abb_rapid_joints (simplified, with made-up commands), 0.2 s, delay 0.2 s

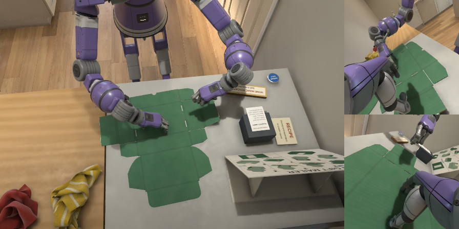R joints 59 20 -36 84 64 -78 -52, 498 -41 17, 1 0 -100, 11 99 1, 75, tips 16 0 125, 21 91 125, 5 89 125, -12 93 122. L joints 50 39 -17 95 85 -91 -65, 455 195 87, 1 -11 -99, -3 99 -11, 26, tips 16 -20 106, 16 -78 108, 6 -44 75, -10 -40 66. Torso joints 445. Base. Camera 963 -49 1030, -45 9 -89, 20 98 -1
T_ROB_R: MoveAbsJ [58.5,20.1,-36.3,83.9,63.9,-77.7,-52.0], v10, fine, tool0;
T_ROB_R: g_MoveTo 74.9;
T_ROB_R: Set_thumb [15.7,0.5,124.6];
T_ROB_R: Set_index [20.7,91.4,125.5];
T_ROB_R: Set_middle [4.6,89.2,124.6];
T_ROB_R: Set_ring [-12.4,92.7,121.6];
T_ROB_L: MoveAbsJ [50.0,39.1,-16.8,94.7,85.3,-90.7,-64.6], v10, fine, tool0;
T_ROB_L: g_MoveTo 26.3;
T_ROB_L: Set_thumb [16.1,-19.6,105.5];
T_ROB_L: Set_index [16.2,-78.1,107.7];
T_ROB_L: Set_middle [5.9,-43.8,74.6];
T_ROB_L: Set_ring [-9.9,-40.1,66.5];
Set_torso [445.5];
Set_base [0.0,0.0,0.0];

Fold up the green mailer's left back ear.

T_ROB_R: MoveAbsJ [57.7,19.9,-36.6,81.9,63.6,-76.4,-53.8], v50, fine, tool0;
T_ROB_R: g_MoveTo 59.9;
T_ROB_R: Set_thumb [15.7,8.4,124.6];
T_ROB_R: Set_index [20.6,88.4,125.4];
T_ROB_R: Set_middle [4.5,89.4,125.4];
T_ROB_R: Set_ring [-12.5,92.8,121.7];
T_ROB_L: MoveAbsJ [59.4,33.9,-20.1,80.2,81.2,-88.5,-70.9], v300, fine, tool0;
T_ROB_L: g_MoveTo 29.9;
T_ROB_L: Set_thumb [16.1,-16.5,106.8];
T_ROB_L: Set_middle [5.9,-43.9,74.7];
T_ROB_L: Set_ring [-9.9,-40.1,66.6];
